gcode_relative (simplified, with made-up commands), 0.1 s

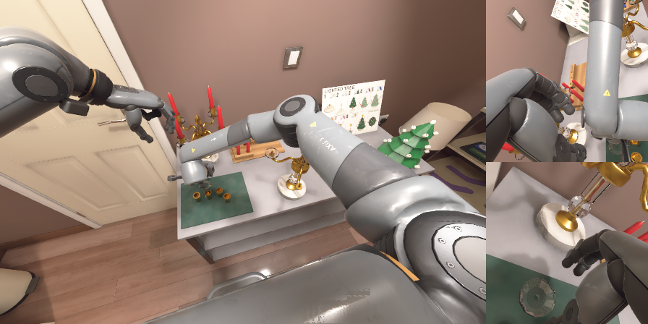R 569 30 78, 2 0 -100, 95 -31 2, 71, tips 17 3 124, 28 90 125, 6 91 125, -13 40 66. L 509 102 410, 2 -1 -100, -48 88 -1, 39, tips 17 -19 124, 26 -75 125, 6 -75 125, -13 -40 67. Base. Head -16 50. Camera 124 -21 689, 62 -18 -77, -27 -96 0

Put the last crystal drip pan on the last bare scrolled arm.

T1 G91 G1 X0.6 Y1.3 Z-2.4 A0.0 B0.0 C0.0 S71.1
T2 G91 G1 X0.0 Y0.0 Z0.0 A0.0 B0.0 C0.0 S39.5
